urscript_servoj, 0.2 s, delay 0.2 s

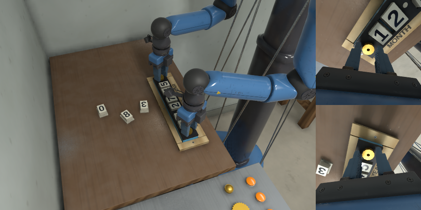R joints -12 -20 120 0 -100 -103, 304 -169 53, 0 0 -100, -91 -42 0, 33. L joints -20 -15 116 0 -101 133, 326 125 53, 0 0 -100, -92 -39 0, 33. Torso joints 827. Base. Camera 640 577 782, -26 -61 -75, -92 40 0
servoj([-0.2067, -0.3544, 2.0988, 0.0006, -1.7437, -1.7923]) # right
rq_move(165) # right
servoj([-0.3541, -0.2580, 2.0269, -0.0002, -1.7660, 2.3209]) # left
rq_move(165) # left
set_torso([0.827])
set_base([0.000, 0.000, 0.0000])

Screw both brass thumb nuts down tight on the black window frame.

rq_move(219) # right
rq_move(219) # left
set_base([0.000, 0.000, 0.0003])
